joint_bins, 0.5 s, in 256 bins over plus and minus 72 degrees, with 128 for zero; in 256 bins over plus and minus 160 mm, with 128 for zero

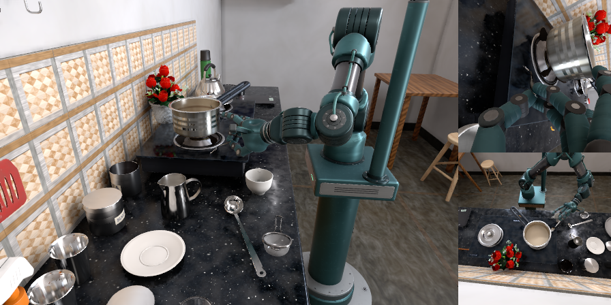R joints -71 40 103 80 32 85, 441 329 173, 68 -58 -44, 3 -58 81, 0, tips 0 -7 143, 35 78 145, 12 5 146, -12 2 146, -35 80 144. Camera 361 1170 545, 10 -89 -44, -99 -11 0

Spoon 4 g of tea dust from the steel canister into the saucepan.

132 112 129 112 122 121 0 128 128 128 128 127 128 128 127 127 128 128 128 128 128 128
